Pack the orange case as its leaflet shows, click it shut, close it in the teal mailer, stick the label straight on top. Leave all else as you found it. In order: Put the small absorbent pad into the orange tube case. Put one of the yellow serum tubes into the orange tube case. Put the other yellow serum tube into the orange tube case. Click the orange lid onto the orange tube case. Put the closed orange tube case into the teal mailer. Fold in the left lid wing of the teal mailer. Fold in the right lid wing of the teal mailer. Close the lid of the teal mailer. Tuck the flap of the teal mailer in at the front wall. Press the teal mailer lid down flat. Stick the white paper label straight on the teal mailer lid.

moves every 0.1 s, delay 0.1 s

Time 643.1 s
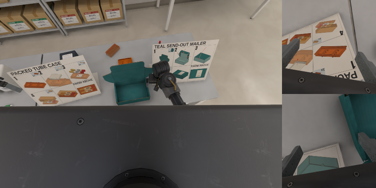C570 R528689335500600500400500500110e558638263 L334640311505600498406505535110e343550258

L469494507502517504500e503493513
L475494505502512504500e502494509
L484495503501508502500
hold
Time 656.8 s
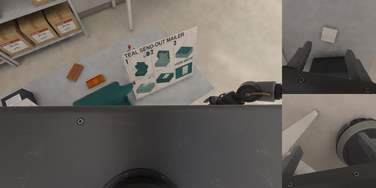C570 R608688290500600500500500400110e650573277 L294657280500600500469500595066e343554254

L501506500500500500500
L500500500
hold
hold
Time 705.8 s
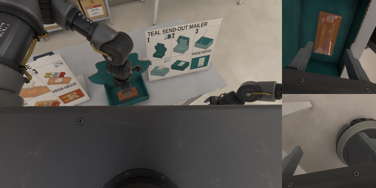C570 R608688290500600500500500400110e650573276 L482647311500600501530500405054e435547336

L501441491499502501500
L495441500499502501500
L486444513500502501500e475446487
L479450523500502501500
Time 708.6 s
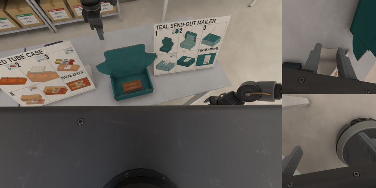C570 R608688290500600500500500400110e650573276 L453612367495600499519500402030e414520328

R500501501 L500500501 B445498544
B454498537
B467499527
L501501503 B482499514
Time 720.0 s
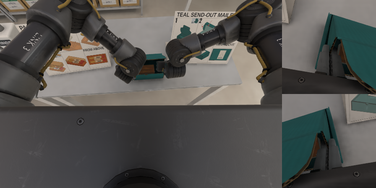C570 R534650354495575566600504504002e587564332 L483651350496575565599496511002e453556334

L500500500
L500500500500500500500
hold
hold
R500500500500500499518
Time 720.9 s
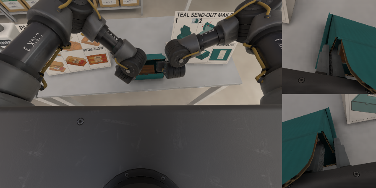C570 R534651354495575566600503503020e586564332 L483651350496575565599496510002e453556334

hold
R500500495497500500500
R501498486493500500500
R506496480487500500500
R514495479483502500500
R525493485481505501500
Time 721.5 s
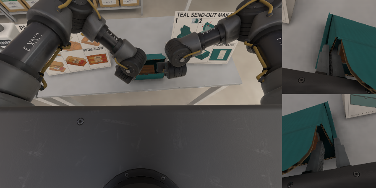C570 R535650349495580559600504503020e587562332 L483651350496576565599496510002e453556334

R535492492481508502500
R536489499483511503503
R528487501485514505500
R516483501488516506512
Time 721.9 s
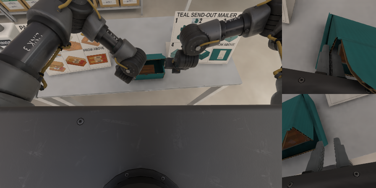C570 R546647345498592539600506493020e602555329 L483651350496576565599496510002e453556334

R508483500490517506500
R504482500491518506510
R502483499492519507500
R502482499492519507509e508485496
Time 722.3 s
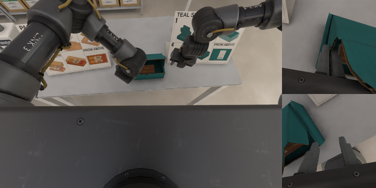C570 R551641346497596526595511470042e608550326 L483651350496575565599496510002e453556334

R502482499492518506500
R502482500492518506509
R501483499492518506500
R500484499491518507500
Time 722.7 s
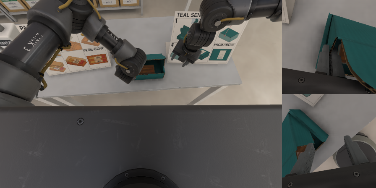C570 R551634345494598517583515446061e611545325 L483651350496575565599496510002e453556334

R498486500491518506500
R494491500491518505504
R490495500491519504500
R486498500490519504508
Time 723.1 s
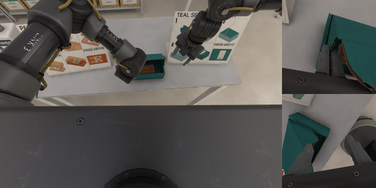C570 R551629345489599508566514426064e614542323 L483651350496575565599496510002e453556334

R485499501490518504500
R485499501491518504507
R486499501491518504500
R485498501491518504507
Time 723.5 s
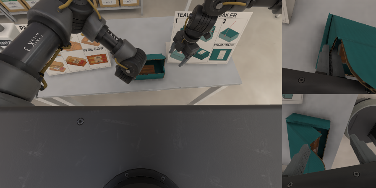C570 R546628345484599499545506411079e611544325 L483651350496575565599496510002e453556334

R485499501490518504500e494504504
R479500501491518504500e490505505
R469502500492517504500e483506508
R455504500493513504500e471511513
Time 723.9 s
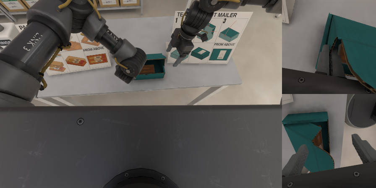C570 R540627346478597491522496403086e608545326 L483650350496575566599496510002e453555334

R446507499496508503500e461513516
R442509499498505503500e458515514
R443508499499504503500e458512512
R454509497
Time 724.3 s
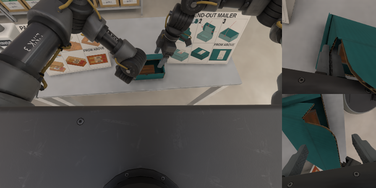C570 R520630346472595488509490401086e595551332 L483651350496575565599496510002e453556334

R470511493500501501500
R485510492
hold
R499501498
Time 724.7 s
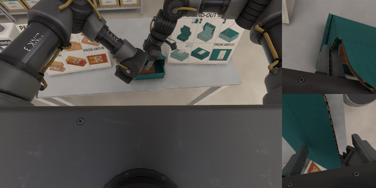C570 R507634344471595488507489401086e584554334 L483651350496575566599496510002e454556334

hold
hold
L500500500500500500517
hold
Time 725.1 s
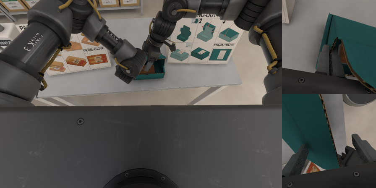C570 R507634343470595488507490401086e584555334 L483651350496575566599496510002e453556334

hold
hold
L500500498
L501499491496500499500
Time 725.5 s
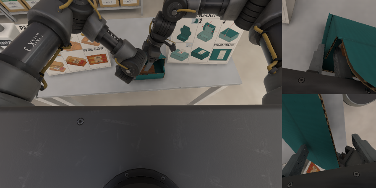C570 R507634343470595488507490401087e584555334 L483651350496575565599496510019e453556333

L500498482491501498500e492488502
L492496478486502497500e474480505
L480496478483504496500
L464495486482506494500
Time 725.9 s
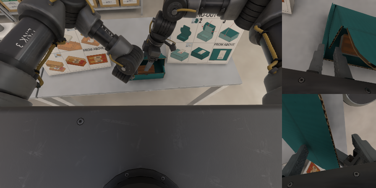C570 R507634343470595488507490401087e584555334 L482650344499583556599495509019e450552334

R499501500 L454496497483508491512
L458496517483507490500
L472496535483505489530
L487495549483504489500e451493484
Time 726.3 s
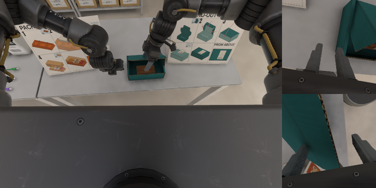C570 R507634344470595488507490401087e585555334 L468649345512593535599486503033e414548333

L495495555484503489500
L507497555485503491500
L519500551487502492532
L534503544490501494500
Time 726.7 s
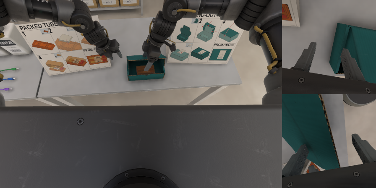C570 R507634344470595488507490401087e584555334 L466648365525596514597474503056e402547329

R501502499 L544506537493500496540
R501507494502500501500 L551509533495500498530
R501514489504500501500 L550513530495499499500
R502520485505500501500 L542526520497499499500
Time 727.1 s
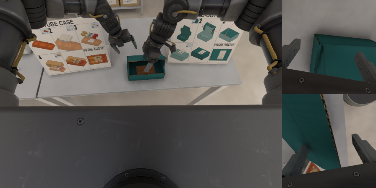C570 R507636342470595490507492401087e585555334 L483650380530595504595470505108e423552334

R501523485506500500500 L533539509
R501525486506501500500 L521545499500500500500
R500526487506501500500 L515540495
R500526489506500501500 L510531493
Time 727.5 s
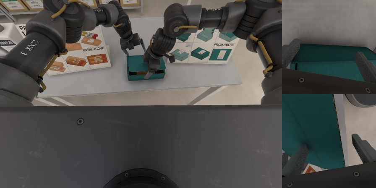C570 R508644337469595498507500400087e587562332 L495663383531595501595469506108e444565333

R501527491507499501500 L507523493
R500526493506500501500 L504512496
R500525495506500500500e500516496 L501505498
R500522497505500500500
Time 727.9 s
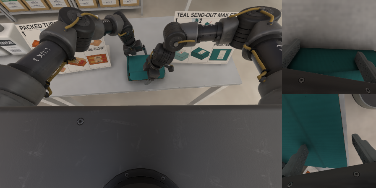C570 R508654334468595506507509401087e588570330 L497671381531595502595469506108e449572331

R500519498504500500500
R500512499
R500505499501500500500
hold
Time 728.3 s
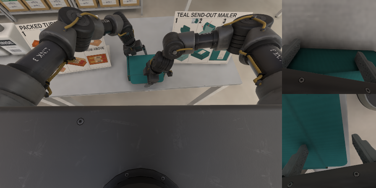C570 R508660333468594511507514401087e588575329 L497671381531595502595469506108e449572331

hold
hold
R502501507501500500500
R503502513502500500500
R504502517
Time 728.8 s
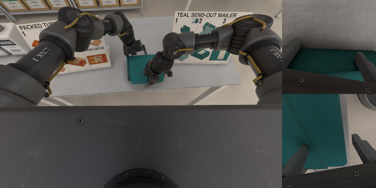C570 R508660334468594512507515401086e589575329 L497671381531595502595469506108e449572331

R502501516
R501502513501500500500
R500503511503500500500
R500505510509501501500
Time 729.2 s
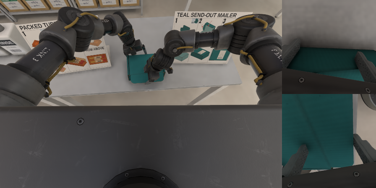C570 R509661339468594513508516402087e589575329 L497671382530595503595469507108e449572331

R500507509515501501500
R500506509518501502500
R501504510518501501500
R501501511516502501500
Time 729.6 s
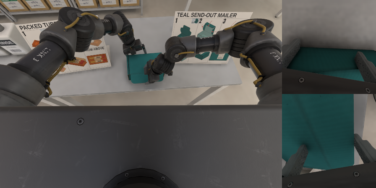C570 R509662340467590527508531405088e591578327 L497671382530595503595470508108e449572331

R500496511514502501500e504505497
R499490513510502501500
R499484515
R499482517
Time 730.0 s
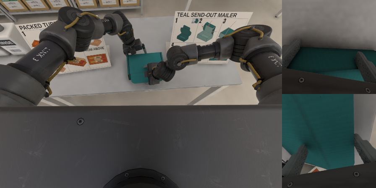C570 R509662341466585541507545411089e593581325 L497671382530595503595469508108e449572331

R499482518501501500500
R498484519498501500500
R498486521496501500500
R498490520493501499500
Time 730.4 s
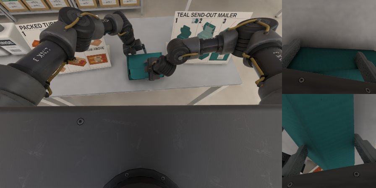C570 R508655346466585541507546411089e593576327 L497671382530595503595470509108e449572331

R499493521490501499500
R499496520487501499500
R499498520487501499500
R499500517488501499500
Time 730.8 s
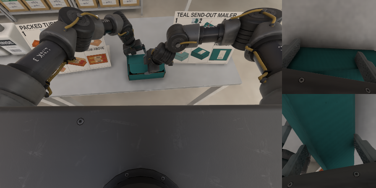C570 R508652353467589531507535407087e591570330 L497671382531595503595469508108e449572331

R499502514490501499500
R499501509493500500500
R499500504497500500500
R500499501
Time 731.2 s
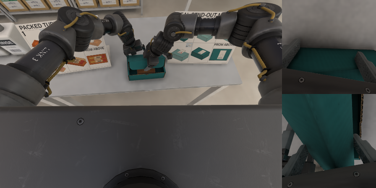C570 R508652357468593519507522403087e587568331 L497671381531595503595469507108e449572331

hold
hold
R498504498503500500500
R496508494504500500500
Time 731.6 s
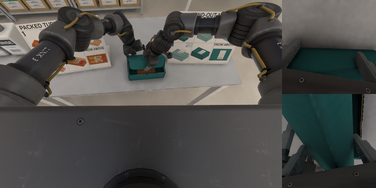C570 R508652358468593518507521403087e587568331 L497671381531595503595469507108e449572331

R495511492500500500500
R497511493492500500500e491503501
R499511493484500499500e487499503
R500512490479500498500
